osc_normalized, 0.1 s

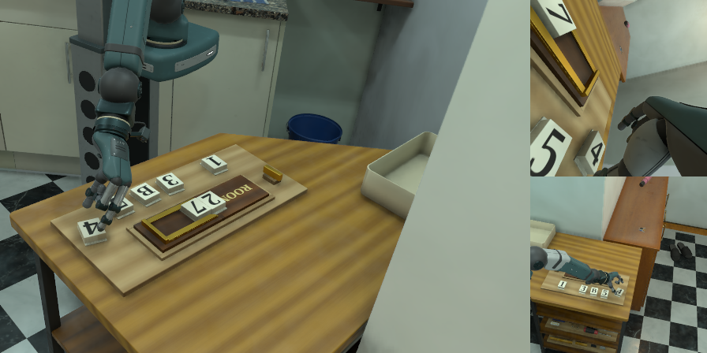R 383 -615 62, -16 -52 -84, 86 -50 14, 46, tips 15 5 124, 15 89 125, 6 44 74. Camera 913 -1145 660, -32 77 -56, 88 46 14

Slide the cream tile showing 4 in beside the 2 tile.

[0.001, -0.003, -0.020, 0.025, 0.017, -0.002, 0.16, 0.000, 0.012, 0.000, 0.000, -0.016, 0.000, 0.000, 0.000, 0.000]
